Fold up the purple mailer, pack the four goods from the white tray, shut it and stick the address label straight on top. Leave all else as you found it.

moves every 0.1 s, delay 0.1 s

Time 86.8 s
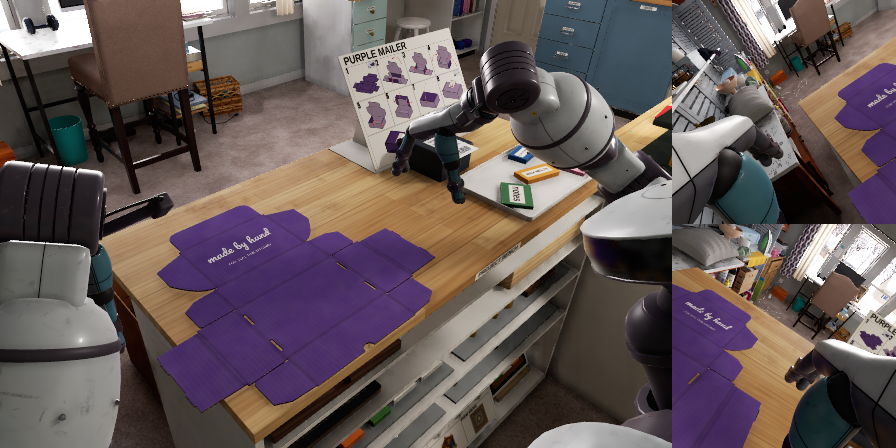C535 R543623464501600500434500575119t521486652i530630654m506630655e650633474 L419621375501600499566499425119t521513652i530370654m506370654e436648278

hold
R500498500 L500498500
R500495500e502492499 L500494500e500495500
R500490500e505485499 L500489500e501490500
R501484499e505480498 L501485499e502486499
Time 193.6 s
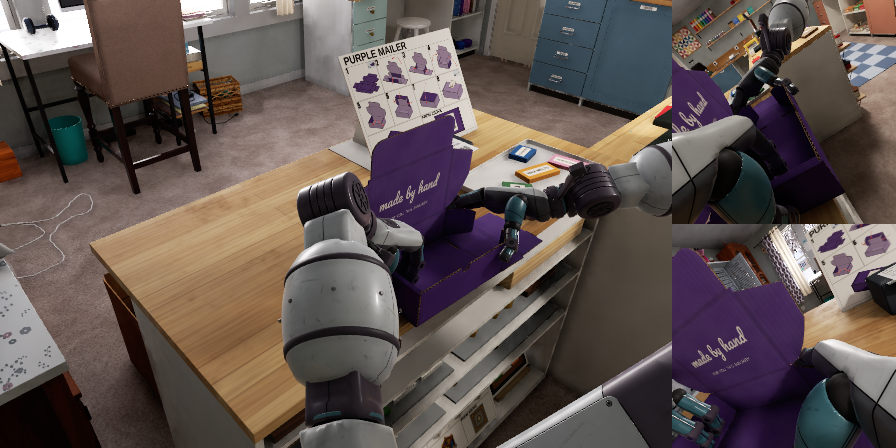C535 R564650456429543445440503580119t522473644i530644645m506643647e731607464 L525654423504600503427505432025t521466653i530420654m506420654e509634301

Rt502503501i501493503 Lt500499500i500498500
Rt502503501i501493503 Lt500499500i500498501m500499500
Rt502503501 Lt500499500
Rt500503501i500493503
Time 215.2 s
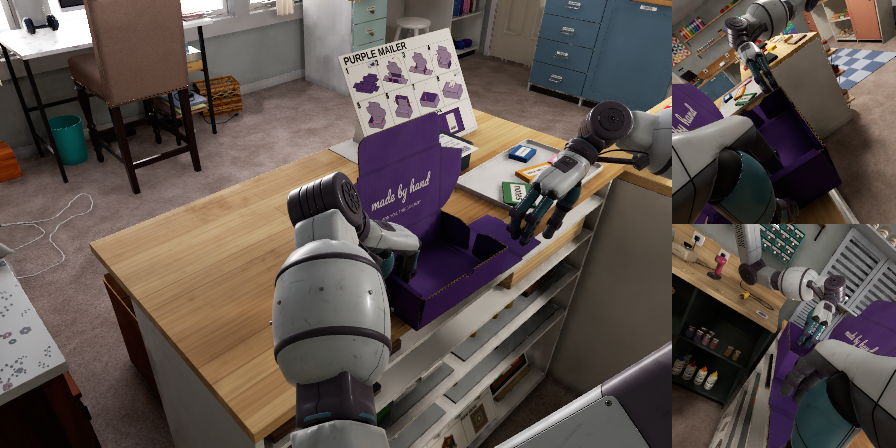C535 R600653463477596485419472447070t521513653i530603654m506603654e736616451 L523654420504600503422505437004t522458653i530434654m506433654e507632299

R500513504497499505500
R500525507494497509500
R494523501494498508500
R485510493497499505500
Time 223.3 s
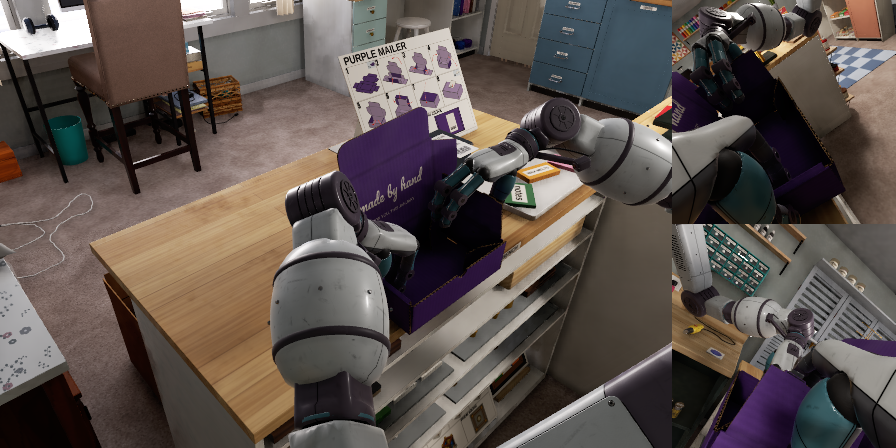C535 R555634443457587475425450456091t519494652i530606654m506606654e699637453 L522653419503600503422504437010t520469654i530442651m506436652e507631299

R508483504494500509500t504525500
R520481515493500512500t504526500
R530488523493500512500t502508501i500497500m500499500
R537495529493500512500t500495501i500494501m500495501 Lt502481495i499505498
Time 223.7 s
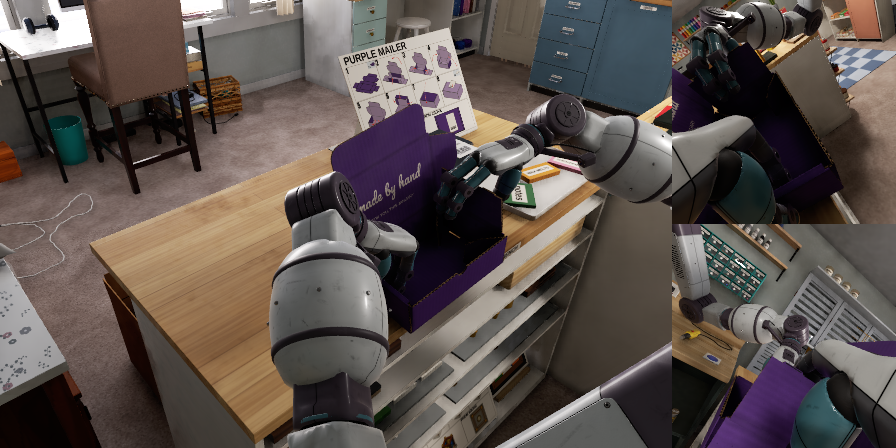C535 R560628447449581470431441459072t523513653i530606654m506606654e708637449 L523654420504600503422505437005t521463653i530439652m506436652e507632299

R542499531493500511500t498489500i500494500 Li499508497m500502500
R545505532494500510500i500495500m500495500 Lt502485496i499510496m500503499
R546509533494500509500t499497500i500496500m500495500
R548513532495500508500t500506501i500498500m500499500
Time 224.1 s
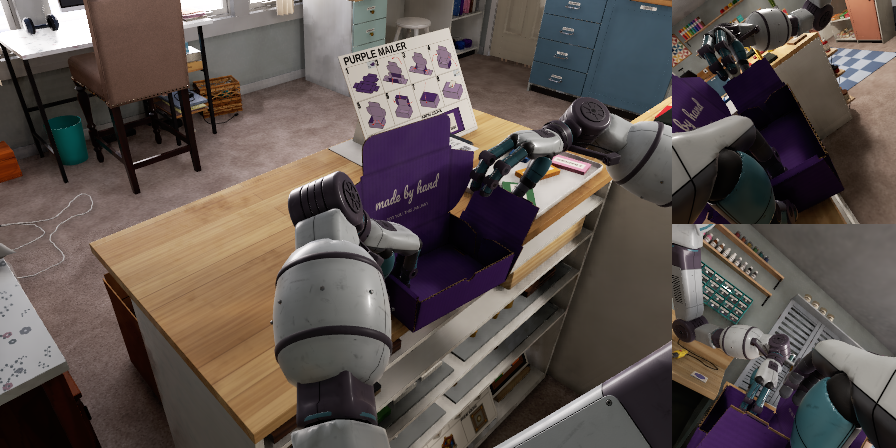C535 R575627458439570464439429464076t522503653i530599655m506601655e717638441 L524653420504600503422505437005t520460653i529437653m506434654e507632299

R549514531496500507500t500515500i500494499m500498499
R549515529496499506500t500501500i500499500m500498500e517499484
R547518527496499505500t500499499e515497488
R534532520498500503500t500500499e507502489
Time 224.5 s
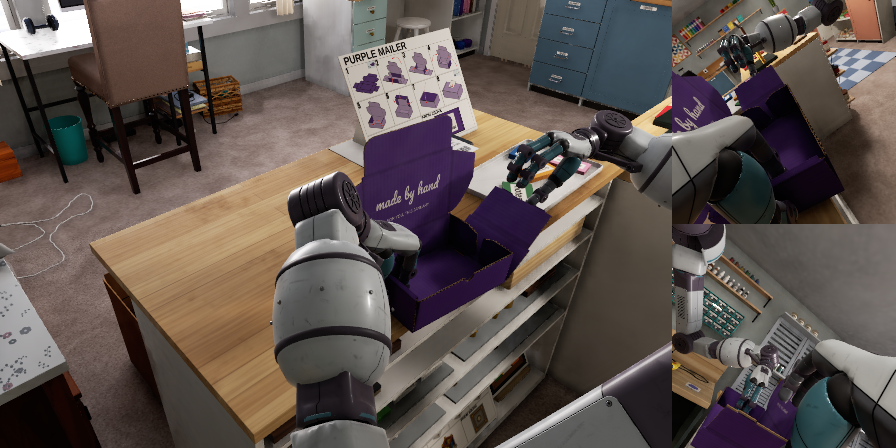C535 R598632473431559459449420470066t521510654i530595654m506597654e727639431 L523653420504600503422505437005t520461653i529437653m505434653e507632299

R519543511499500501500t500507500e499506489
R508532504t500507500e497505494
R503512502t500507500e499501499
Rt500502500e501499502
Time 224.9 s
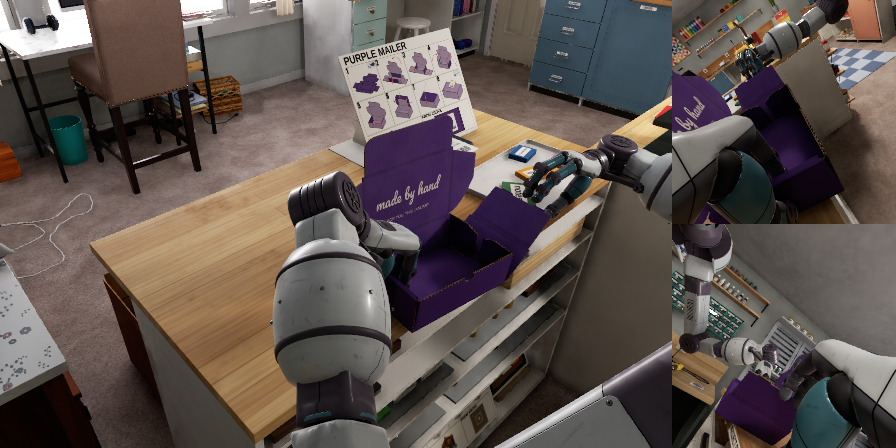C535 R605645477429557458451418471061t522515653i530596655m506596655e726641428 L523654420504600503422505437005t520461653i529437653m505434653e507632299

Rt500509499i500494499m500497499 Lt502486497i500511495m501504498
R499501499500500500500t500502500i500498500m500498500
R493505493499500501500t500504500i500498500m500497500
R487510487499501502500m499500500
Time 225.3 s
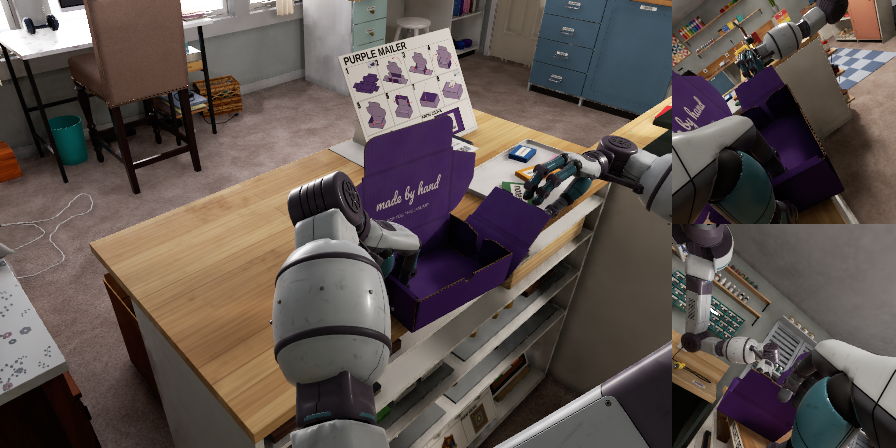C535 R605645477429557458451418471052t522521653i530593654m506594654e726642427 L523653420504600503422505437005t520461653i530437653m506434653e507632300

R483510485499501502500t500507500i500496500m500498500
R482507485499501502500t500498500i500503500m500503500
R481501485
R480495485500500500500e496502499
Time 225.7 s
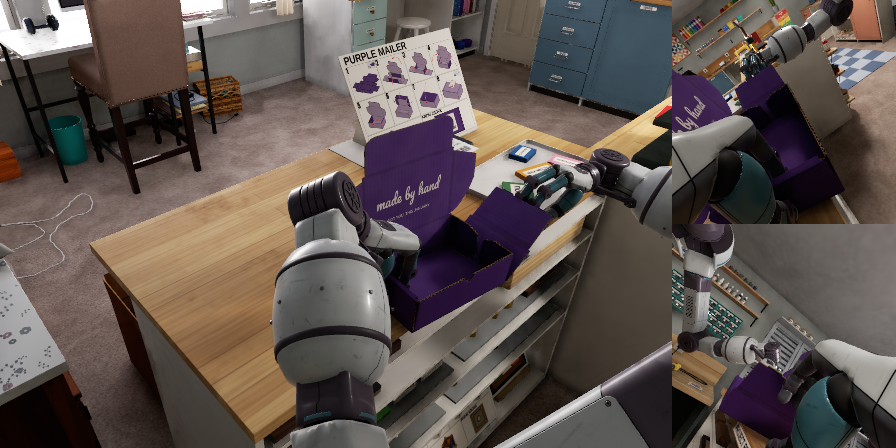C535 R597649470427554458453416473051t522523653i530593654m506595654e721646422 L523653420504600503422505437005t520461653i530437653m506434653e507632300

R480489487501500499500i500502500e498499503
R481486487501500498500
R480486486501500498500
R477488484 Lt503487496i499512494
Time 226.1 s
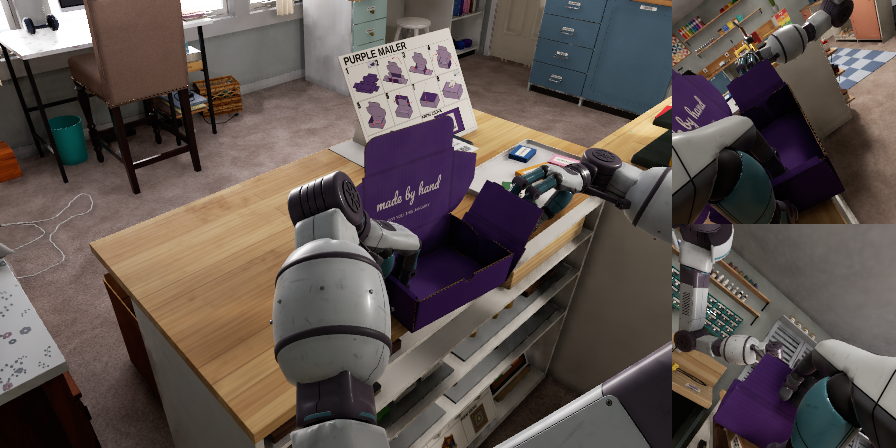C535 R589644464429556458451417472056t522520653i530596654m506596654e720646424 L523653420504600503422505437005t520461653i530437653m506434653e507632299

R476491484
R476494483500501500500
R476495483
R475497483501500500500
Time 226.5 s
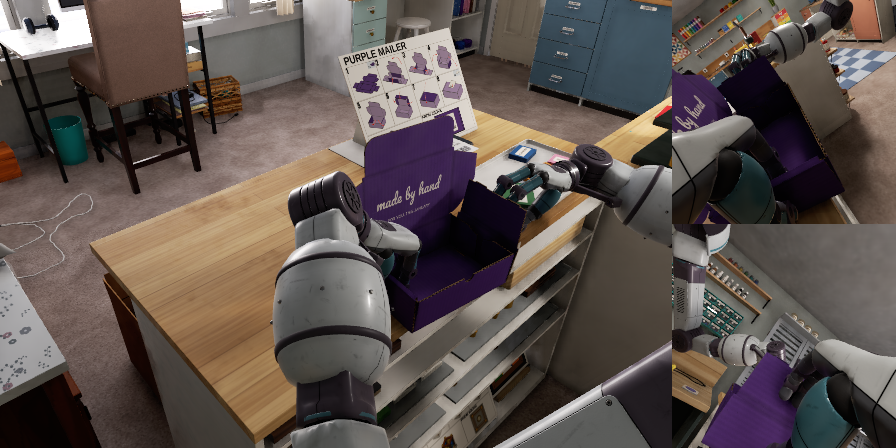C535 R579641457429557459450418472056t522520653i530596654m506596654e715648424 L523654420504600503422505437005t520461653i529438652m506434653e507632299

R475500484501500498500e489503504
R476504484502500496500t500502500i500499500m500498500e492501507
R483505489504500493500m500499500e498496513
R492504494506500490500t500507500i500497500m500498500e505489519
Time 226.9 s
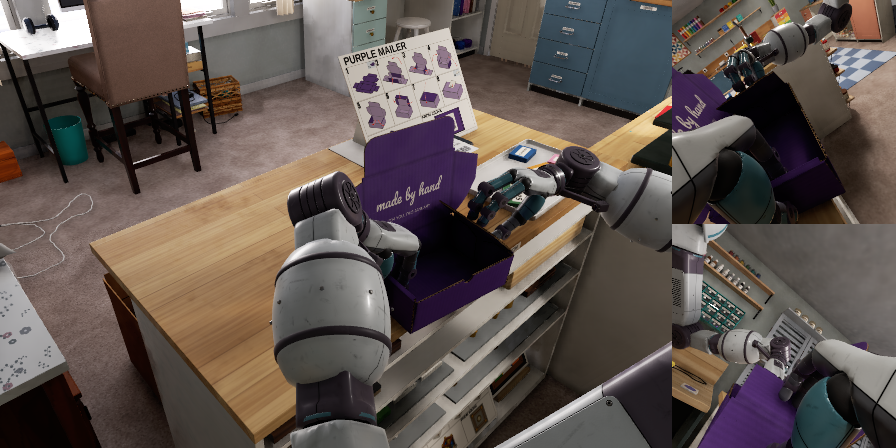C535 R569641450431561460447421470054t522521653i530595654m506595654e711649427 L523654420504600503422505437005t520462653i529438652m506435653e507632299

R497502498507501489500t500512499i500493500m500497500e508485524
R497503499506501489500t501513498i500492499m500496499
R498503499504500493500t500496500i500501500m500499500
Rt500491501i500503500
